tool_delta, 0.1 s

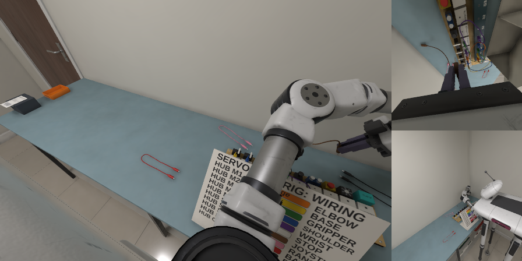R 487 398 316, -43 87 24, -48 0 -88, 10. Base. Camera 643, 0 71 71, 100 0 0

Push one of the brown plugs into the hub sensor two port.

R502502505499499497490 B500500500
